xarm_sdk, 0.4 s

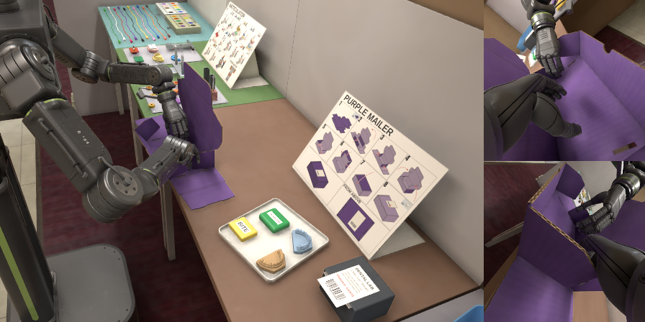R 451 -103 20, 38 6 -92, 13 98 12, 0, tips 9 49 99, 17 38 102, 3 55 108, -10 56 102, -21 36 90. L 439 47 54, 2 0 -100, -20 98 -1, 59, tips 13 -5 104, 18 -77 106, 3 -78 105, -11 -79 102, -24 -78 91. Base. Camera 164 -1087 807, 35 73 -59, 92 -39 6
right.set_servo_cartesian([451.4, -103.3, 20.1, 172.7, 21.7, 169.6])
right.set_gripper_position(0)
right.move_thumb(8.7, 48.9, 98.8)
right.move_index(16.7, 38.3, 102.1)
right.move_middle(3.5, 54.9, 108.3)
right.move_ring(-10.4, 56.3, 102.3)
right.move_little(-20.9, 35.6, 89.5)
left.set_servo_cartesian([439.1, 46.8, 53.7, -179.5, 1.3, -168.5])
left.set_gripper_position(625)
left.move_thumb(12.8, -5.3, 104.5)
left.move_index(17.8, -76.7, 105.8)
left.move_middle(3.3, -77.5, 105.5)
left.move_ring(-10.5, -78.9, 102.4)
left.move_little(-23.6, -77.5, 90.8)
base.move(0.0, 0.0, 0.0)

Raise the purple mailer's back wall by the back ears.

right.set_servo_cartesian([452.7, -104.6, 10.0, 174.7, 20.0, 170.5])
right.move_thumb(14.5, 56.3, 94.2)
right.move_index(16.5, 33.9, 100.0)
right.move_middle(4.1, 38.4, 101.4)
right.move_ring(-9.9, 51.2, 101.6)
right.move_little(-23.4, 41.0, 91.6)
left.set_servo_cartesian([447.2, 81.2, 92.2, -177.0, 7.3, -169.0])
left.set_gripper_position(321)
left.move_thumb(12.7, -16.8, 104.6)
left.move_index(17.8, -59.5, 105.5)
left.move_middle(3.5, -59.1, 105.5)
left.move_ring(-10.5, -59.9, 102.4)
left.move_little(-23.3, -62.2, 91.8)
base.move(0.1, -0.1, 0.0)
